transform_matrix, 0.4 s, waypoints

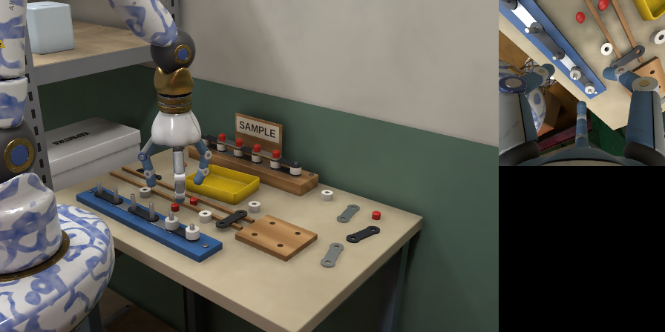R 358 -46 103, 1 3 -100, 34 -94 -3, 79, tips 0 -54 147, 38 22 145, -38 22 145. Base. Camera -257 -718 536, 71 58 -40, 63 -77 0
matrix: 0.939 0.344 0.006 0.358 0.344 -0.939 0.030 -0.046 0.015 -0.026 -1.000 0.103; gripper: 0.079; thumb: 0.000 -0.054 0.147; index: 0.038 0.022 0.145; middle: -0.038 0.022 0.145
base: 0.000 0.000 0.000

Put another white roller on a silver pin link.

matrix: 0.939 0.344 0.004 0.381 0.344 -0.939 0.021 -0.047 0.011 -0.018 -1.000 0.095; gripper: 0.047; thumb: 0.000 -0.037 0.139; index: 0.024 0.014 0.133; middle: -0.024 0.014 0.133
